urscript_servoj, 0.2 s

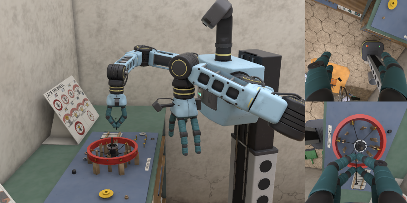R joints 102 41 -100 105 -84 82 -111, 471 -128 187, 7 4 -100, 99 -10 6, 0, tips 19 -6 131, 19 8 131, -19 8 131, -19 -8 131. L joints 104 88 -77 127 -73 111 -48, 331 341 293, 0 0 -100, 0 -100 0, 112, tips 19 66 131, 19 -66 131, -19 -66 131, -19 66 131. Torso joints 715. Base. Camera 616 1159 683, -22 -93 -30, -97 24 -2
servoj([1.7853, 0.7179, -1.7466, 1.8366, -1.4686, 1.4293, -1.9347]) # right
rq_move(255) # right
set_thumb([0.019, -0.006, 0.131]) # right
set_index([0.019, 0.008, 0.131]) # right
set_middle([-0.019, 0.008, 0.131]) # right
set_ring([-0.019, -0.008, 0.131]) # right
servoj([1.8106, 1.5418, -1.3381, 2.2246, -1.2659, 1.9372, -0.8309]) # left
rq_move(0) # left
set_thumb([0.019, 0.066, 0.131]) # left
set_index([0.019, -0.066, 0.131]) # left
set_middle([-0.019, -0.066, 0.131]) # left
set_ring([-0.019, 0.066, 0.131]) # left
set_torso([0.715])
set_base([0.000, 0.000, 0.0000])

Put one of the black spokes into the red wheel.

servoj([1.7183, 0.6112, -1.6796, 1.7467, -1.3724, 1.4443, -2.4258]) # right
set_thumb([0.019, -0.005, 0.130]) # right
set_index([0.019, 0.005, 0.131]) # right
set_middle([-0.019, 0.005, 0.131]) # right
set_ring([-0.019, -0.005, 0.129]) # right
servoj([1.8107, 1.5425, -1.3379, 2.2245, -1.2650, 1.9369, -0.8314]) # left
set_base([0.000, 0.000, 0.0001])
